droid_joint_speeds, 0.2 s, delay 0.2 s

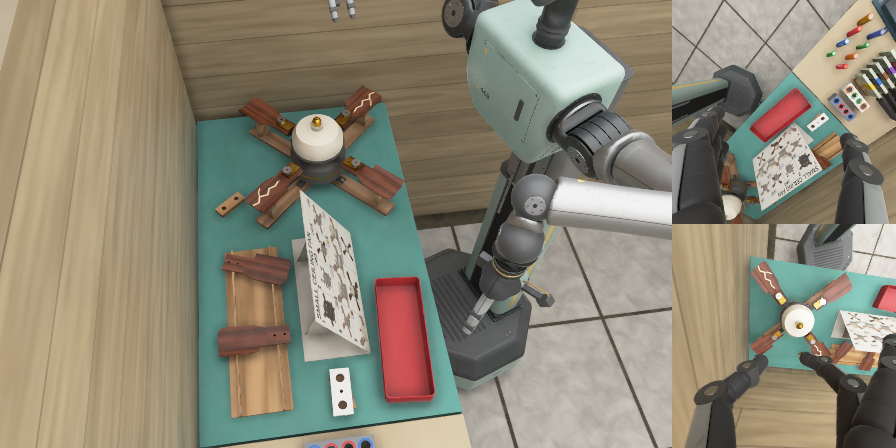R joints 21 139 -15 115 -77 47 22, 313 -512 592, 2 2 -100, 13 99 2, 35, tips 0 -28 145, 23 103 129, 0 26 146, -23 103 129. L joints 161 61 -146 122 -84 29 -23, 407 382 499, 0 0 -100, 94 35 0, 126, tips 0 76 145, 23 -74 147, 0 -74 147, -23 -74 147. Torso joints 929. Base. Camera 910 717 1565, -25 -50 -83, -89 45 0

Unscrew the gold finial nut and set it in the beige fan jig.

[0.40, -0.27, -0.52, 0.00, 0.02, -0.24, 0.69, 0.72, 0.000, 0.000, 0.000, 0.000, 0.000, 0.000, 0.000, 0.000, 0.000, 0.000, 0.000, 0.000, -0.01, -0.01, 0.00, -0.01, 0.00, 0.00, 0.00, 0.00, 0.000, 0.000, 0.000, 0.000, 0.000, 0.000, 0.000, 0.000, 0.000, 0.000, 0.000, 0.000, 0.000, 0.000, 0.000, 0.00]
